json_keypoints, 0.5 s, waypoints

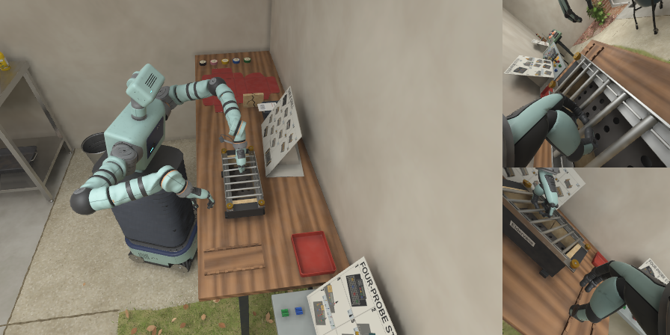R 489 -354 1050, 0 0 -100, 96 28 0, 33, tips 13 17 105, 20 62 105, 5 62 106. L 568 -72 979, -3 14 -99, -43 89 13, 0, tips 14 -29 90, 16 -46 91, 6 -37 52. Base. Camera 836 -1041 2026, -15 68 -72, 98 22 0
{"right": {"points": [489.0, -353.9, 1169.8, 463.5, -361.4, 1049.9, 513.9, -346.5, 1049.7], "thumb": [12.8, 16.7, 104.8], "index": [20.1, 61.7, 105.1], "middle": [5.2, 62.1, 105.6]}, "left": {"points": [571.7, -88.6, 1097.6, 563.8, -63.4, 980.1, 572.6, -81.3, 977.4], "thumb": [13.7, -29.2, 90.3], "index": [15.7, -46.3, 91.3], "middle": [5.7, -37.4, 52.5]}, "base": [0.0, 0.0, 0.000]}

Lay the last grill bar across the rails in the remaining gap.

{"right": {"points": [489.0, -353.8, 1169.8, 463.6, -361.4, 1049.9, 513.6, -346.6, 1049.7], "thumb": [12.6, 16.7, 104.4], "index": [19.7, 62.2, 105.1], "middle": [5.0, 61.3, 105.1]}, "left": {"points": [575.1, -87.6, 1093.2, 564.2, -63.0, 975.8, 572.8, -80.8, 973.0], "thumb": [13.8, -30.1, 89.2], "index": [15.7, -44.3, 90.2], "middle": [5.7, -37.5, 52.9]}, "base": [0.0, -0.1, 0.000]}
